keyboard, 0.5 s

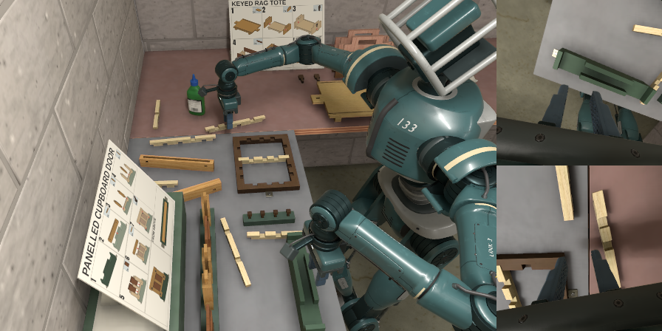R -68 955 1219, 0 100 -1, -28 1 96, 35. L 155 810 507, 0 100 0, -25 0 97, 32. Base. Camera 1871, 0 69 72, 100 -1 0

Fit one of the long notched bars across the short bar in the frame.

R> a24 f11 w30 q2
